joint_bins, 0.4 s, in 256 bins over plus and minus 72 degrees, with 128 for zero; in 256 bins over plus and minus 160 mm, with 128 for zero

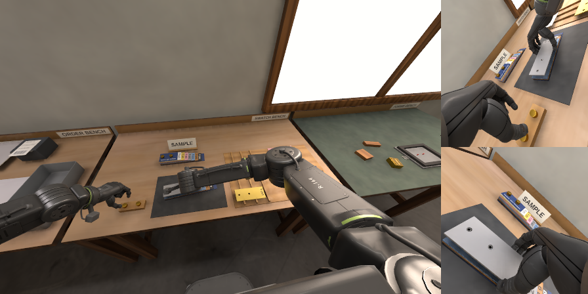R joints 68 10 -101 90 30 -70 92, 501 72 35, -1 6 -100, 100 9 -1, 53, tips 13 6 105, 18 71 105, 3 71 105, -11 70 102, -23 68 92. L joints 94 80 -122 119 63 -29 20, 442 299 95, 0 -1 -100, -86 50 0, 17, tips 13 -19 104, 13 -60 105, 5 -37 63, -8 -34 56, -18 -33 51. Torso joints 796. Base. Camera 134 -12 624, 70 -13 -71, -17 -98 0

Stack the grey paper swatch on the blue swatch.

126 127 127 125 126 130 128 119 128 127 128 128 128 128 128 128 128 128 128 128 128 128 128 128 128 128 128 128 128 128 52 128 128 128 128 128 128 128 128 128 128 128 128 128 128 128 128 128 128 128
